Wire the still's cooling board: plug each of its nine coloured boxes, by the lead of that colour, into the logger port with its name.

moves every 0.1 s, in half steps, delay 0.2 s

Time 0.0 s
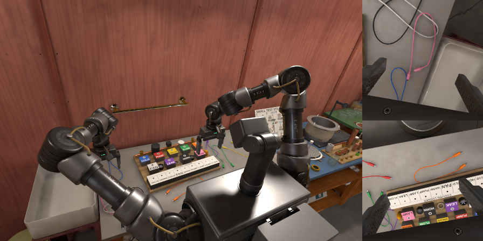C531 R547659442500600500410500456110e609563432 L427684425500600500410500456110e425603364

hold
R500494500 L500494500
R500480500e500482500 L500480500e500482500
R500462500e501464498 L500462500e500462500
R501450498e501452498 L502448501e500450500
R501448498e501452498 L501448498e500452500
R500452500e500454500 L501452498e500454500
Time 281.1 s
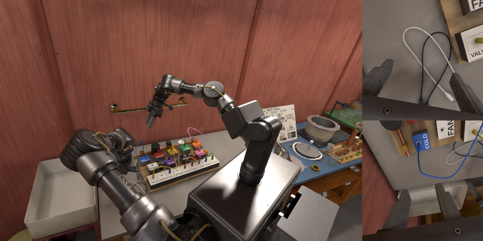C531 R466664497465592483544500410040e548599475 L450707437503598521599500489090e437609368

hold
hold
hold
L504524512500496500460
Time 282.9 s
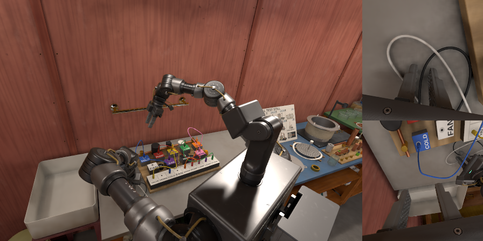C531 R466664497465592483544500410040e548599475 L451735444501598521600500498018e442632379

hold
hold
hold
hold
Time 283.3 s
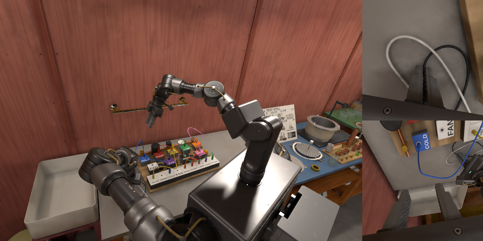C531 R466664497465592483544500410040e548599475 L451735444501598521600500498003e442632379

hold
R532500494499502502500 L501492498500494500500
R566498489498504503500 L499482497498488499500
R597492485498506506500 L499472494496482500500
R609492481497508508500 L500468496496480500500
R611492478495508508500e645500556 L500466493496478500500
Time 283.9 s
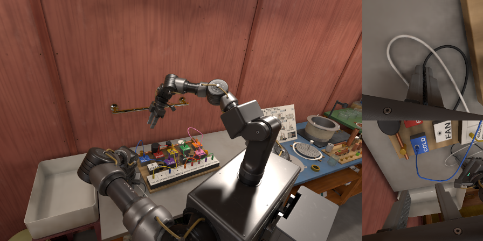C531 R471664496464592483543500410040e556598480 L450734444500598521600499501003e441631379

R609494477496508507500 L497464493494476498500
R608494476496508507500 L496458491494470498500
R608494478496508507500 L496454491492464497500
R610494479496506507500 L499452487492460497500e506470502
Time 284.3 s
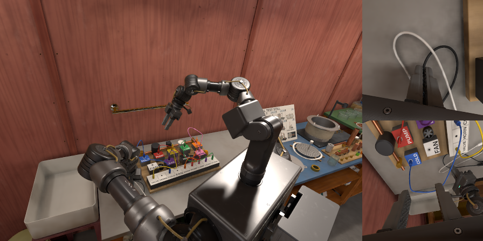C531 R492662492458589484538501408040e584598492 L451728443498598518599499516003e442627379

R603494480496506507500 L497454489490460496500e507466500
R586496483495506504500 L497456486492460495500
R563498486496504502500 L496456488492458495500
R533498492497502501500 L496460488493458496500
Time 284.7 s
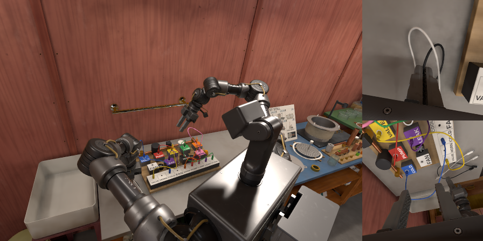C531 R513661488452586484533501406040e609602495 L450719441496599512592499540003e442621379

R512500496 L496464488493458496500
L499468487494460494500
L499470487493460493500
L499470487493458493500
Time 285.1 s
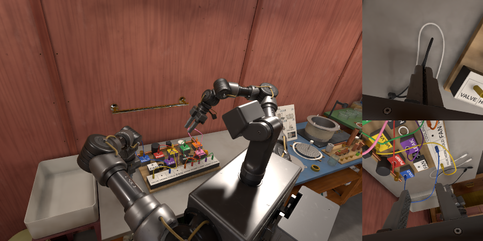C531 R522661487450585484531500405040e619604495 L449711439497600506577498564003e443617378

R500500500 L499470487493458493500
L499472487495458492500
L499472487495458492500
L499470487496458491500e494480487
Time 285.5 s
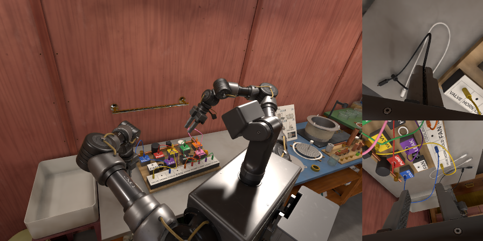C531 R522661487451585484531500405040e618604495 L449705436500600502556499583003e443615377

L499470487496460491500e497472486
L500470488498460492500
L500470488498460492500e489482479
L500470488498458492500e491478480
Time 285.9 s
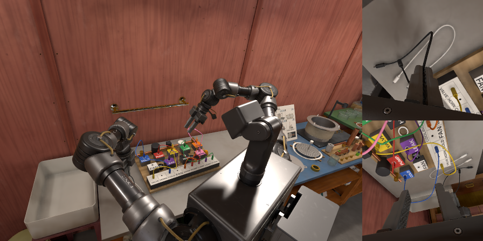C531 R522661487451586484531500405040e618604495 L449699434506600500530498595003e441612375

L497472489498460492500e489482479
L500482493500474493500e491492485
hold
hold
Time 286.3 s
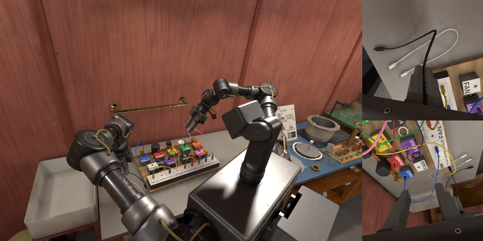C531 R522661487451585484531500405040e618604495 L449694432511599501503498600003e439608371

hold
hold
L500498500
hold
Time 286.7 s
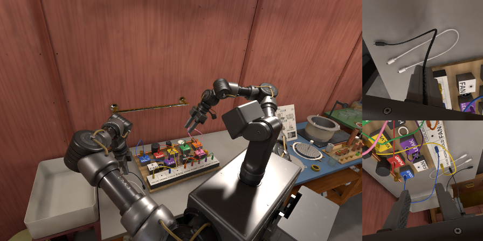C531 R522661487451585484531500405040e618604495 L449693431513599502498498600003e439608370

L500496500500496500500
L500488496499482497500
L500478493502468494500
L497470489503460492500
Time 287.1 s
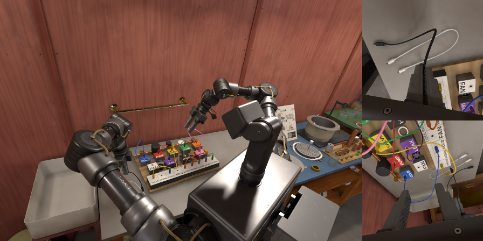C531 R522661487451586484531500405040e618604495 L449692431513599502498498600003e439608370

L497470489503458492500e481488467
L499470490501458491500e485480464
L500470493502458489500e485484464
L500470493504460490500
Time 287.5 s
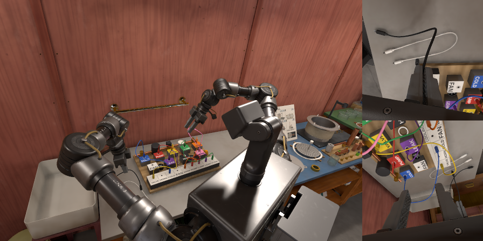C531 R522661487451586484531500405040e618604495 L449688430516599506474498597003e435607364

L498470492505460492500
L496468491505458492500
L496468491505458492500
L497468493504458493500
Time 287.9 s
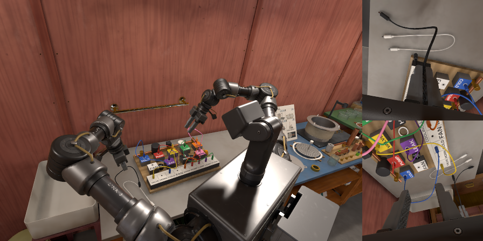C531 R522661487451585484531500405040e618605495 L448682428519597514448498586003e432605357

L498468496506460494500
L498466496506460494500
L498462496506460494500
L497460498508458495500
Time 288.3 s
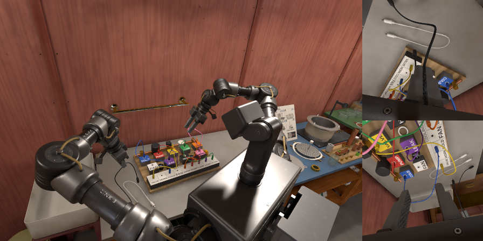C531 R522661487451585484531500405040e618605495 L448676427518596523426498567003e428605350

L497460501508458495500
L497460501508458495500
L497460501508460495500e499482478
L497462501507464497500
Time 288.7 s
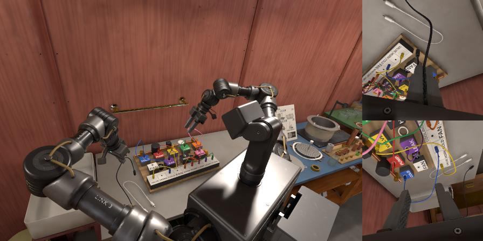C531 R522661487451586484531500405040e618605495 L447668427514594532410498544003e426604344

L497464501507468497500
L499468502506472499500
L497476501506476499500
L499478502506480499500e504484493
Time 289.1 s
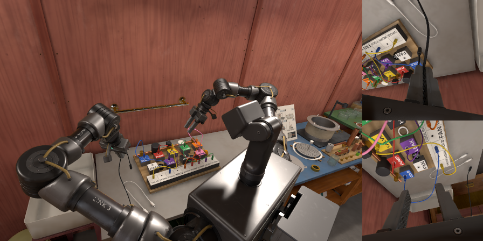C531 R522661487451586484531500405040e618605495 L447661427507592539402499521003e426601341

L499480502506484499500e507478493
L500484500503488499500e509476494
L498490499500490500500e508482495
Le504488498
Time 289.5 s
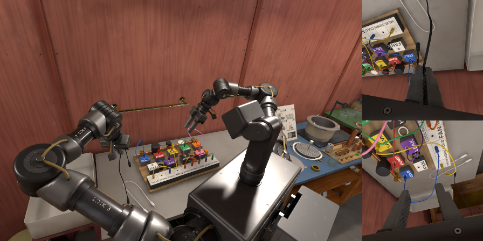C531 R522661487451586484531500405040e618604495 L446656427502590543400500506003e427598339

L500498500500498500500
L500500500
hold
hold
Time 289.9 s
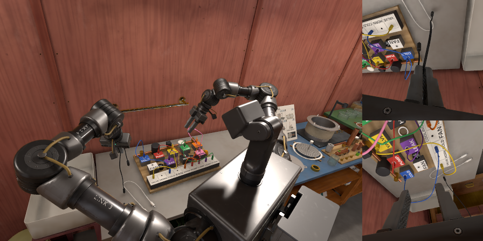C531 R522661487451585484531500405040e618604495 L446655427500590543400500502003e428595339

hold
hold
L501500498
hold
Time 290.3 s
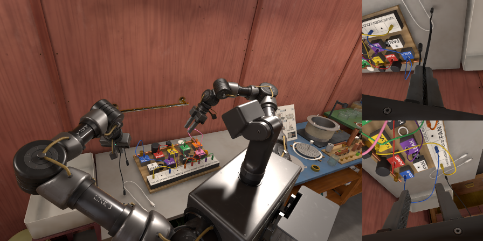C531 R522661487451586484531500405040e618604495 L446655427500590543400500502003e428595339

hold
hold
hold
hold
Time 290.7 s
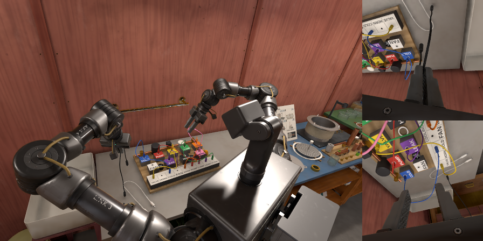C531 R522661487451586484531500405040e618604495 L446655427500590543400500502003e428595339

L500484500
L500468500
L500454500
L503448499e520460494
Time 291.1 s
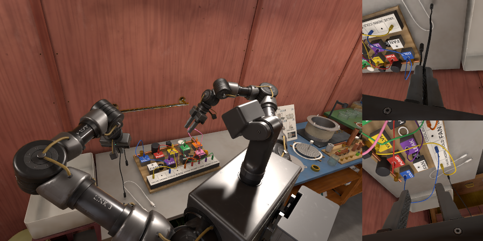C531 R522661487451586484531500405040e618604495 L446654427500590543400500502003e428595338

L501442498e529448492
L500436500e530448493
L500422500498500499500e533448497
L500410500e545434496
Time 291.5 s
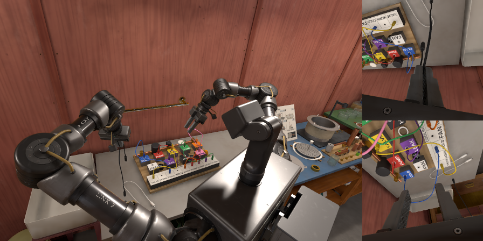C531 R522661487451586484531500405040e618604495 L446645427500590543400500502003e432588337

L500402500e553430495
L501398498499500502500e563426495
L501404498e559436500
L500414500e556446505
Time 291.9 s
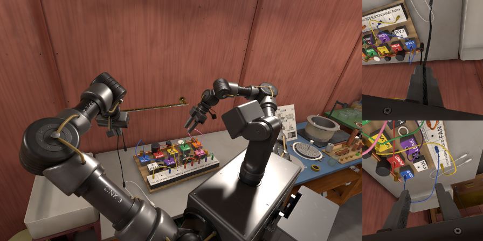C531 R521661487451586484531500405040e618604495 L446628427501591543400500502003e440576336

L500432500e548458507
L500442500e546462505
L500452500498500499500e541468507
L498456499
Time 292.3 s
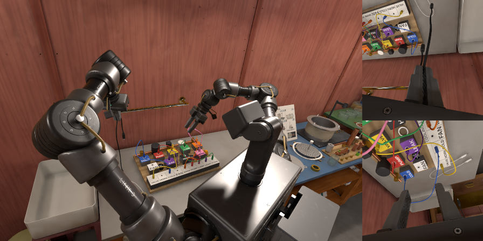C531 R522661487451585484531500405040e618604495 L446611427500591542400500502003e451565336

L498466499
L500476500
L500488500
hold
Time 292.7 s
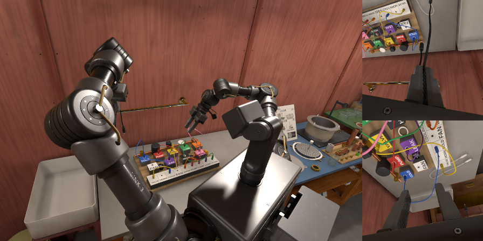C531 R522661487451585484531500405040e618604495 L446603427501591541400500502003e458560338

hold
hold
hold
hold
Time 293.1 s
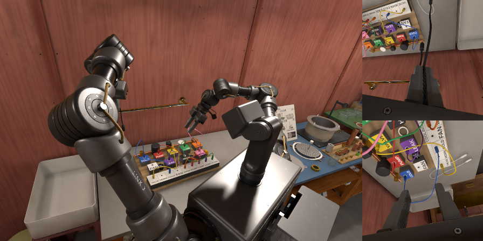C531 R522661487451586484531500405040e618604495 L446601427501591541400500502003e459559338

hold
hold
hold
hold
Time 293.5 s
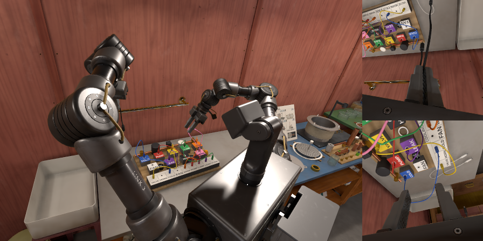C531 R522661487451585484531500405040e618604495 L446601427501591541400500502003e459559338

hold
R481508474500506496540 L510500511
R463518446502514489540e442476499 L518500523499500502500
R444526420502520485540e411464496 L526500533
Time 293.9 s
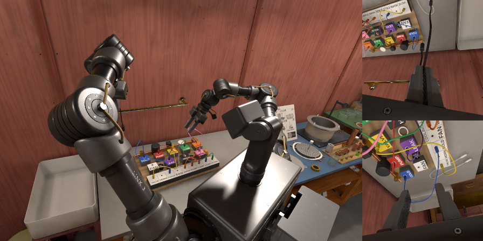C531 R522661487451586484531500405040e618604495 L446601427501591541400500502003e459559338

R441526413502522485540e393462489 L527500536
R438528407502524485540e377464481 L533500542
R438528407502524485533e367466471 L538500545500500500500
R439528409502522485500e362468460 L542500550
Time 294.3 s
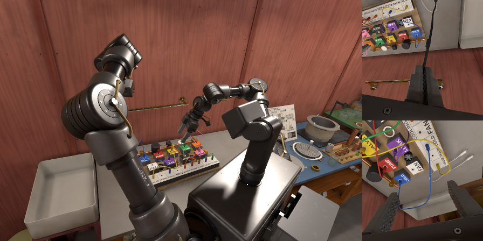C531 R511666472458590491518499402084e603599494 L451601433500591541400499502003e462559344

R437528413501522484500 L542498553498500499500
R425524424502520485500 L540498549
R412520440502516489500 L534500543
R405510466502510494500 L529500537
